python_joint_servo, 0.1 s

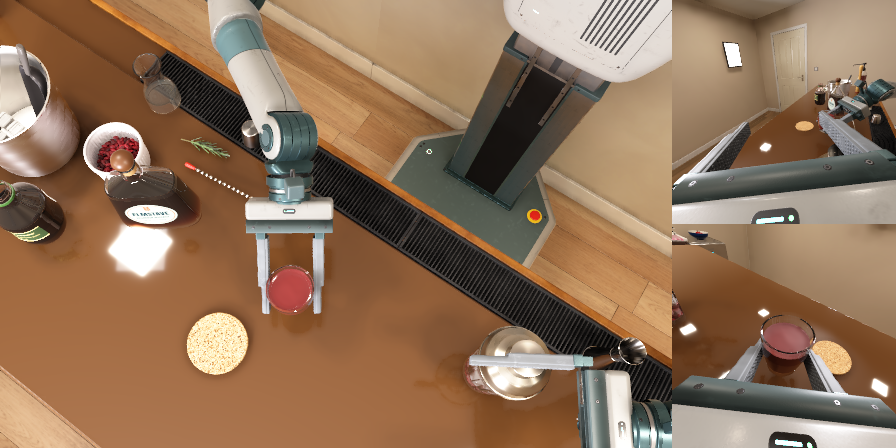R joints 49 47 -59 115 -144 46 34, 703 -132 72, 71 50 -50, 58 -82 -1, 67. L joints 37 36 -16 105 -89 54 -29, 708 163 239, 51 -85 -14, -85 -52 5, 128. Torso joints 886. Camera 810 15 961, -27 -18 -95, -57 82 1
right.servo_j([0.860, 0.815, -1.031, 2.016, -2.507, 0.808, 0.586])
right.gripper.move(0.067)
left.servo_j([0.651, 0.636, -0.277, 1.825, -1.549, 0.934, -0.503])
left.gripper.move(0.128)
torso.move(0.886)

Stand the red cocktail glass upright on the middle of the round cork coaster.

right.servo_j([0.886, 0.744, -0.994, 1.904, -2.594, 0.889, 0.661])
right.gripper.move(0.057)
left.servo_j([0.651, 0.637, -0.277, 1.827, -1.548, 0.935, -0.502])
torso.move(0.885)
